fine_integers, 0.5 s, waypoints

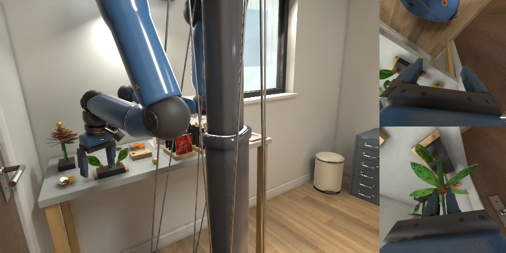R 405 51 143, 38 33 -86, -66 75 0, 20. L 272 189 112, 18 0 -98, 0 100 0, 94. Base. Camera -355 595 393, 51 -83 -23, -86 -52 -6
40530,5104,14342,-9270,24673,2489,1958,27158,18949,11213,35,29647,-39,9400,0,0,0

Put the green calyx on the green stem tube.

40526,5090,14316,-9273,24686,2484,3157,27164,18959,11202,35,29647,-39,9400,17,-4,-2
